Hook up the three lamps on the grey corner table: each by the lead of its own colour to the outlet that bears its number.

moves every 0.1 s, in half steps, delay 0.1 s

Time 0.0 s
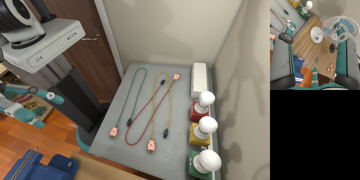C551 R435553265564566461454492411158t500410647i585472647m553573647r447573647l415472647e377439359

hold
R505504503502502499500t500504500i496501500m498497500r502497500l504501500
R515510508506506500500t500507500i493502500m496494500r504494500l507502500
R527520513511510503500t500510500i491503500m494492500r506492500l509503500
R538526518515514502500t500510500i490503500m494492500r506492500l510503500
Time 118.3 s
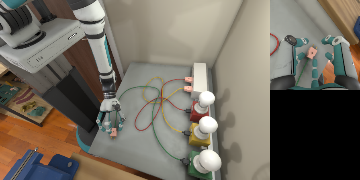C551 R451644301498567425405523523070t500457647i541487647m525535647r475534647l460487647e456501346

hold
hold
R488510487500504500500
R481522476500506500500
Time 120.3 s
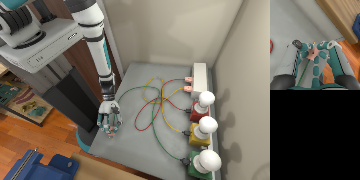C551 R449644298496567426406523526031t500477645i521493644m512517644r488524646l475487646e455500344

hold
hold
hold
R510482512502494499500
R524466527502486499500
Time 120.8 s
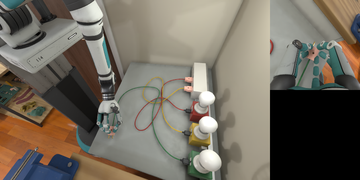C551 R449643299496567426406523526031t500477645i521493644m512517644r488524646l476487646e455499345

R544458548500476500500
R561458564500470500500
R572464573502468499500
R577472576502466499500
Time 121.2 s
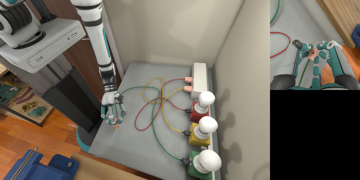C551 R460635310509567427403523508031t500477645i521493644m512517644r488524646l476487646e454490358

R577480576502466499500
R577484576502466501500
R577486576502466501500
R577490576502466499500
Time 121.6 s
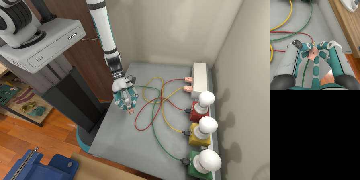C551 R478631327526568432404522485031t500477645i521493644m512517644r489524646l476487646e453487371

R578494578502466499500
R578496578502466499500
R577498576502468499500
R577500576502468499500
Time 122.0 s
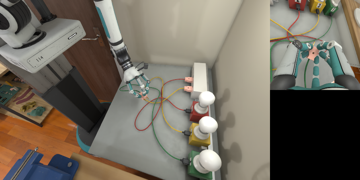C551 R496630344542569441410522462031t500477645i521493644m512517644r489524646l476487646e453487379

R579502576502466499500
R579504576502466499500
R579506576502466499500
R579506576504464499500
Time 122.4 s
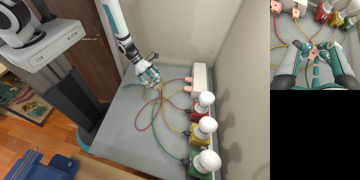C551 R513631360555569453422522441031t500477645i521493644m512517644r489524646l476487646e454490385

R579510574504466499500
R580512571502466499500
R580516571502466499500
R580518571502468499500
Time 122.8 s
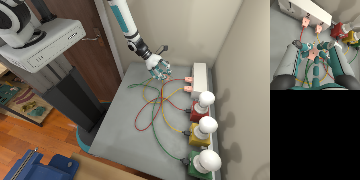C551 R531634377564570469439522424031t500477645i521493644m512517644r489524646l476487646e456496388

R579524569502478499500
R578530565502488499500
R571534555
R557536542
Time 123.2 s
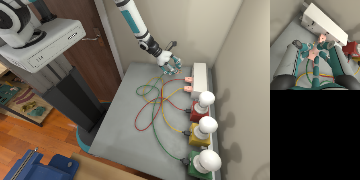C551 R549640391568570478450523417031t500477645i521493644m512517644r489524646l476487646e458509393

R537532523
R521526509
R510512499
hold
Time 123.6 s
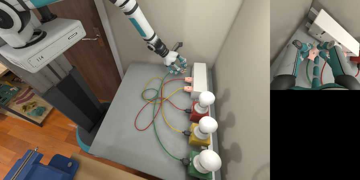C551 R557647396568570478450523417031t500477645i521493644m512517644r489524646l476487646e460518394

R498498499
hold
hold
hold
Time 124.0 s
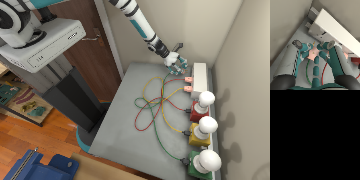C551 R557648396568570479450523417031t500477645i521493644m512517644r489524646l476487646e460519394

R496496499
hold
hold
hold
R509496495506502498500
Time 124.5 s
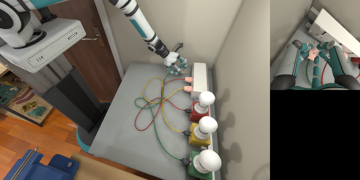C551 R557647396568570479450523417031t500477645i521493644m512517644r489524646l476487646e460518394

R523496494512502497500
R526500491
R523500492
R515498494
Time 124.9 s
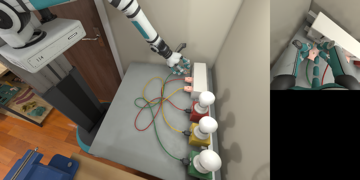C551 R562648395569570481449528419031t500477645i521493644m512517644r489524646l476487646e461521391

R511496495
R507498496
R505498496
R503496497
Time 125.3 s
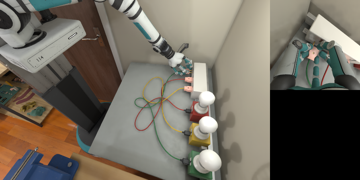C551 R565648394569570481449528418031t500477645i521493644m512517644r489524646l476487646e461523391

R503496497
hold
hold
hold
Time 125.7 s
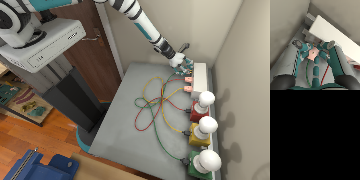C551 R566648394569570481449528418031t500477645i521493644m512517644r489524646l475487646e461523390

R496498501497502488500t500503499i496501498m498497498r502489496l509508496
R494498502492502479500t500507497i490503495m494492495r505484493l514510493
R492500502492500479500t500508496i490503495m494491494r506483492l515510492
R494498502493500481500t500505497
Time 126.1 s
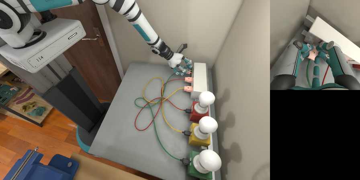C551 R565648394575562478452530418020t500483642i514496640m508511640r493523645l480486645e461525392

R496500501493500483500m498497499l511511493
R498500501491498484500m500499500r501485494
R502500499492498486500i500501500
R504500499494500487500
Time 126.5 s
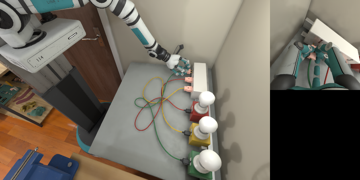C551 R565648394582552476456530416017t500485641i511496639m507509639r494522644l481486644e460530394

R508496498495500491500
R507496496
R505496496498500499500
hold
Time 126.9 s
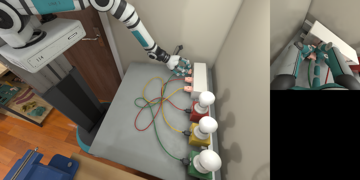C551 R566648394583549474457530415017t500485641i512496640m507509639r495523644l481486644e460532394

hold
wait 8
R503490497t500497502i503499502m502502502r498488496l506510497
R503486497t500498501i501500501m501501501r501488495l508509496
R505484496t500496502i504499502m502503502r499490497l505508497
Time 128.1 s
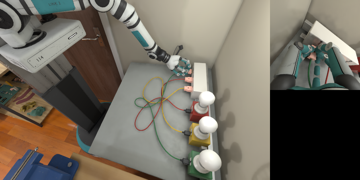C551 R566648394583549474457529415019t500484642i513496640m507510640r494523644l481486644e460532394

R505484496t500493503i509498504m506508504r496496500l499506500
R503484497498498499500t500488505i514496506m509513506r492501502l493504502
R503486497t500492504i511497505m507510505r493499502l495505502
R501488498t500492502i510497503m506509503r493501501l494503501
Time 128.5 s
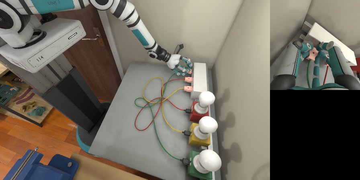C551 R567646394584549475458528414036t500474646i522493645m514519645r487526647l474488647e460530394

R498492499t500498500i504499501m502503501r495498500l498504500
R496492499t500495500i505498500m503504501r493499499l496503499
R492494502t500499500i501499500m501501500r496496499l500503499
R487494504t500496500i504498500m503504500r495499498l497502498
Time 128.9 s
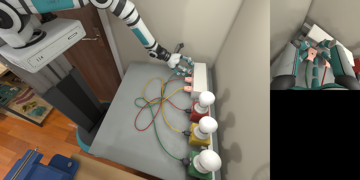C551 R567645394584548475458528414047t500469647i529491647m518524647r480528647l468489648e460529394

R481494505498500501500t500494500i506498500m504506500r494502498l495501498
R476498505499500504500t500493500i507498500m505506500r494504498l492500499
R476502505t500499500i501500500m501501500r498501499l498500500
R480502503t500501500i500500499m500499500r502500501l502499501
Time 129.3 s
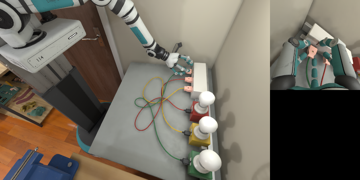C551 R563645395583550475457527414059t500463647i535489647m522530647r475530645l462490646e460526395

R483502505499500496500t500502500i498501500r502502501l501498501
R488502503t500503500i497501500m498497500r503500501l503499500
R492506500t500505500i496501500m497496500r504498500l505501500
R496504499t500505500i495501500m497496500l505501500
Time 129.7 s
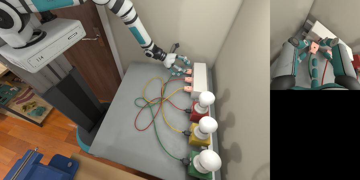C551 R561646396584548474458527414055t500466647i533489647m520528647r477531646l465489647e459527396

R494504500t500505500i495501500m497496500r504496500l506502500
R494504500t500505500i496502500m497496500r504494500l505501500
R496504499t500505500i495502500m497496500r503496500l505501500
R498504499t500505500i495502500m497496500r504494500l505501500
